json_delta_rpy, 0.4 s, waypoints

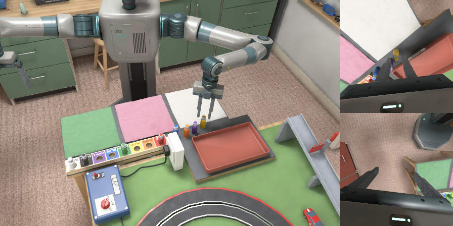R 449 -501 233, 0 0 -100, 0 100 0, 128. L 514 344 88, 16 -5 -99, 26 97 -1, 38. Camera 1424 136 1130, -66 4 -75, 4 100 1

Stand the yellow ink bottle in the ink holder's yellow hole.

{"right": {"position": {"x": 0.0, "y": 0.1, "z": 0.1}, "rotation": {"roll": 0.0, "pitch": -0.1, "yaw": 0.0}}, "left": {"position": {"x": 0.4, "y": 0.5, "z": -42.8}}}
